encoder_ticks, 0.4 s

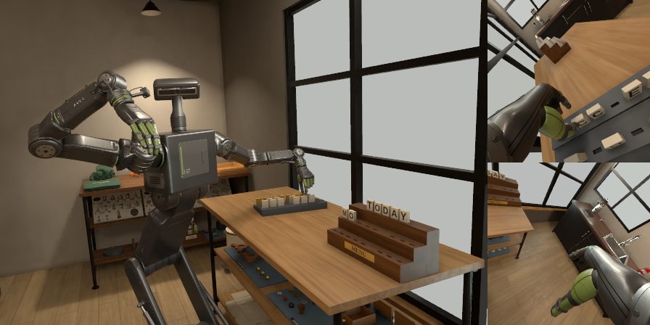R joints 44 110 0 118 111 -88 27, 302 -386 467, 0 0 -100, 100 0 0, 96, tips 15 -12 123, 21 106 124, 4 106 125, -13 107 122, -28 104 102. L joints -25 65 49 49 100 -94 -94, 229 682 101, 5 -5 -100, -78 63 -7, 19, tips 15 -23 124, 15 -71 125, 6 -44 74, -10 -40 66, -22 -39 60. Torso joints 454. Base. Camera 1147 -1007 566, -61 78 -15, 79 61 -6
2552,3297,2052,3396,3312,1052,2353,96,15,-12,123,21,106,124,4,106,125,-13,107,122,-28,104,102,1761,2789,2603,2604,3189,980,979,19,15,-23,124,15,-71,125,6,-44,74,-10,-40,66,-22,-39,60,454,0,0,2048

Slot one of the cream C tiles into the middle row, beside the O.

2552,3297,2052,3396,3312,1052,2353,96,15,-12,123,21,106,124,4,106,125,-13,107,122,-28,104,102,1788,2779,2567,2579,3182,998,949,12,15,-28,124,15,-66,125,6,-44,74,-10,-40,66,-21,-39,60,454,0,0,2048
